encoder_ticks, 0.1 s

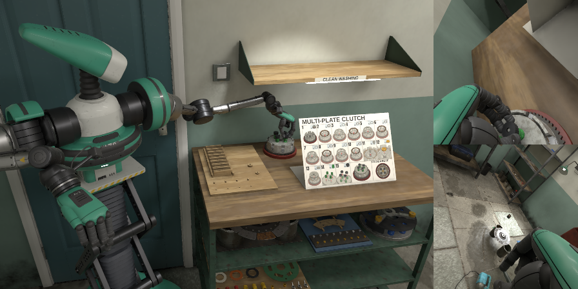R joints 112 71 -98 124 69 -63 48, 485 -202 278, 13 2 -99, 97 21 13, 5, tips 15 32 125, 16 61 126, 7 43 74, -10 40 66, -21 39 59. L joints -24 60 66 53 48 -62 -2, 168 874 102, -1 0 -100, -48 -88 0, 12, tips 20 -32 124, 22 -62 125, 3 -57 124, -10 -43 56, -22 -42 51. Torso joints 314. Base. Camera 1076 -389 801, -67 59 -44, 66 75 0
3327,2857,938,3464,2835,1334,2590,5,15,32,125,16,61,126,7,43,74,-10,40,66,-21,39,59,1775,2727,2799,2656,2599,1347,2021,12,20,-32,124,22,-62,125,3,-57,124,-10,-43,56,-22,-42,51,314,0,0,2048

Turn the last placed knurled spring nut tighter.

3326,2857,938,3463,2835,1336,2588,5,15,33,125,16,61,126,6,43,74,-10,40,66,-21,39,59,1783,2734,2811,2630,2646,1345,1926,1,18,-70,105,20,-39,116,5,-44,116,-10,-44,56,-21,-42,51,314,0,0,2048
